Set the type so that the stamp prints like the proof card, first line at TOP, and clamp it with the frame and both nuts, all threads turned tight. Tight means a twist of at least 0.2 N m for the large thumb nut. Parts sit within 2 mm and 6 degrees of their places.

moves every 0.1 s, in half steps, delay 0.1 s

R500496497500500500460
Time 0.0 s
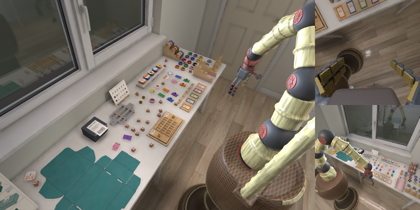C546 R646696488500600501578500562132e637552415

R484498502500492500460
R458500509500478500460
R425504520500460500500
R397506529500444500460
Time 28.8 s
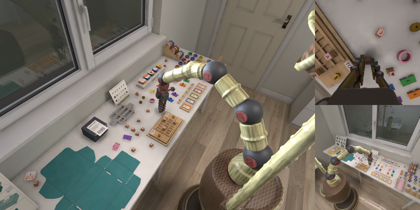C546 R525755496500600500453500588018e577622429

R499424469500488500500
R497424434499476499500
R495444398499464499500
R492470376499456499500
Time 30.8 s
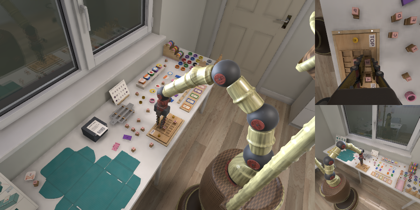C546 R522751456500600500416500554018e577606407

hold
hold
R503500500500500500510
R503500500500500500505
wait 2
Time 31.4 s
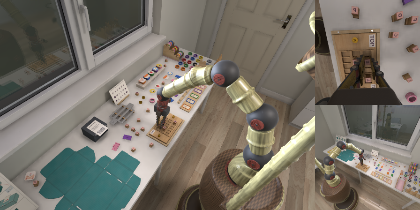C546 R522752456500600500416500554018e577607407

hold
hold
hold
hold
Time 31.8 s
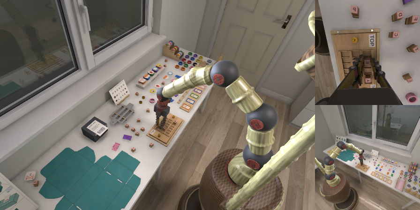C546 R522752456500600500416500554023e577607407

hold
R503494500
R503490500
R501476499
R499464499
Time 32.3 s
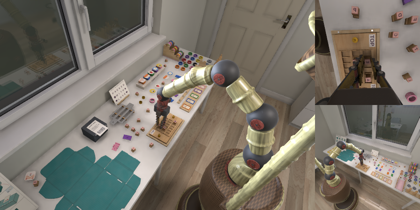C546 R522750456500600500416500554023e577606406

R486456497
R469458495500502500505
R432474490500506500500
R404494485499508499500
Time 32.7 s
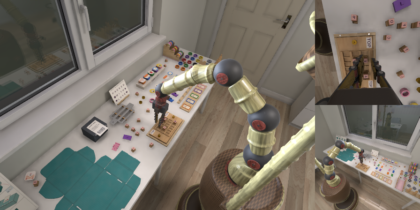C546 R515743455500600501417500556023e576605404

R391512484500510500500
R396520486500510500500
R430526489
R465528494500502503500
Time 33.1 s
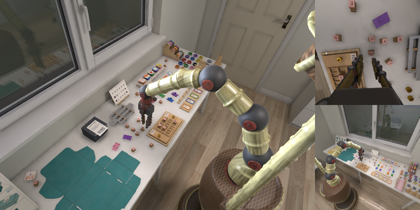C546 R494747452502600500420501561028e563614405

R491520497
hold
hold
R503506500
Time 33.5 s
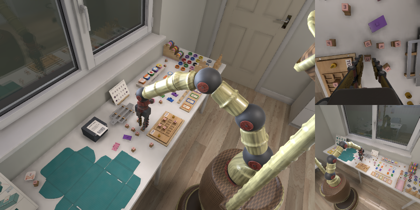C546 R493750452500600500421500561028e562616405

R500516500500498500500
R500522500
R500518500500498500485
R503510500
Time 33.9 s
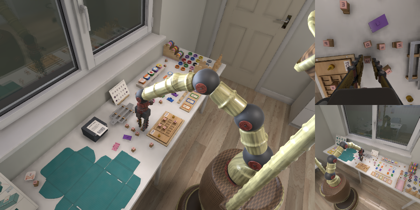C546 R493754452501600500420501560028e560618406

R503504500
R503500500500500503500
R504498499
hold
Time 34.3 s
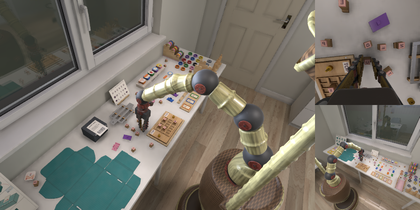C546 R493756452500600500420500560023e560619407

hold
hold
hold
R501474501500500500493
